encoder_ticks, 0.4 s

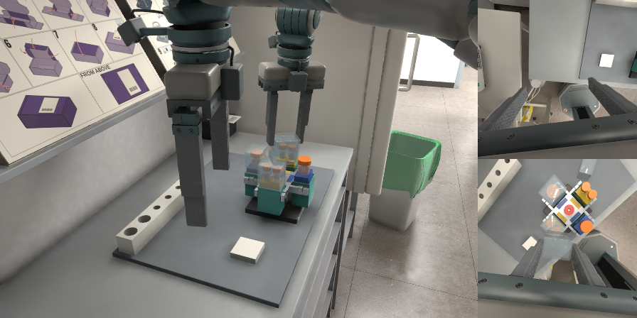R joints 121 33 -115 113 -73 74 -40, 553 -156 1146, 6 -2 -100, -92 -38 -5, 57. L joints 122 33 -112 90 -64 87 -129, 635 205 1230, 0 0 -100, 0 -100 0, 128. Torso joints 788. Base. Camera 523 620 1484, 15 -88 -45, -99 -16 -2
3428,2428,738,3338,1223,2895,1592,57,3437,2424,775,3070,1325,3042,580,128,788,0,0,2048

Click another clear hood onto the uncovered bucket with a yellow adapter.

3472,2506,676,3363,1205,2913,1750,47,3437,2424,775,3070,1324,3042,580,128,788,0,0,2048
